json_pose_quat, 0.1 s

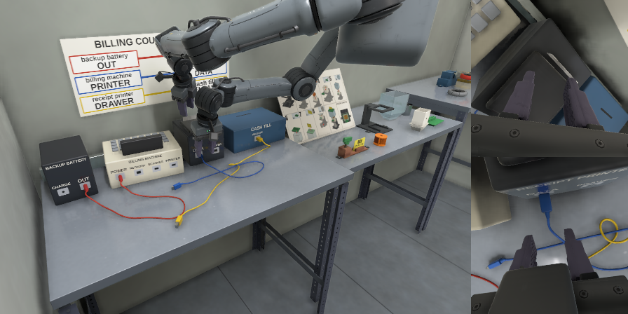R 491 43 91, 22 -19 -96, -64 -77 0, 40. L 616 -70 196, 18 -38 -91, -9 -92 37, 40. Base. Camera 43 886 560, 32 -82 -46, -93 -36 -1
{"right": {"position": [0.491, 0.043, 0.091], "rotation": [0.051, 0.930, -0.339, 0.136], "gripper": 0.040}, "left": {"position": [0.616, -0.070, 0.196], "rotation": [0.193, 0.976, -0.029, 0.097], "gripper": 0.040}, "base": [0.000, 0.000, 0.000]}

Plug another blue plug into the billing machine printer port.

{"base": [0.000, 0.000, 0.012]}
